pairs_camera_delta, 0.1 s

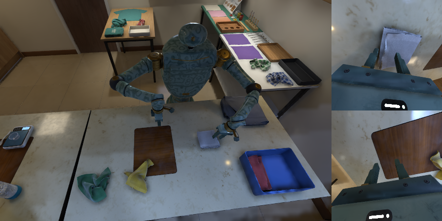R -46 71 997, 0 61 79, 9 79 -61, 44. L 361 185 1037, -33 60 73, -94 -15 -30, 46. Base. Camera 981, -1 -61 -79

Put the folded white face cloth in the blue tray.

R: position x=+0 y=+0 z=+0 | L: position x=+5 y=-1 z=-1 rotation rx=-0.2 ry=+2.8 rz=-2.2
